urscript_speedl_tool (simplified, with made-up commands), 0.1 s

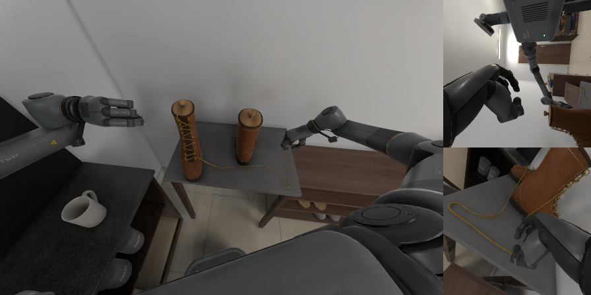R 340 570 477, 0 100 1, -100 0 9, 4, tips 18 32 108, 25 61 109, 6 43 75, -13 40 67. L -210 252 316, 83 38 41, -56 53 64, 4, tips 18 -32 107, 25 -61 109, 6 -44 75, -13 -41 66. Base. Camera 630, 0 76 65, 100 0 0

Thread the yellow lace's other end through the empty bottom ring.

right: speedl(in_tool([0.001, 0.010, 0.082, 0.00, 0.00, 0.00]), a=5)
right: rq_move(244)
right: set_thumb([0.000, 0.000, 0.000])
right: set_index([0.000, 0.000, 0.000])
right: set_middle([0.000, 0.000, 0.000])
right: set_ring([0.000, 0.000, 0.000])
left: speedl(in_tool([0.000, 0.000, 0.000, 0.00, 0.00, 0.00]), a=5)
left: rq_move(244)
left: set_thumb([0.000, 0.000, 0.000])
left: set_index([0.000, 0.000, 0.000])
left: set_middle([0.000, 0.000, 0.000])
left: set_ring([0.000, 0.000, 0.000])
set_base([0.000, 0.000, 0.00])
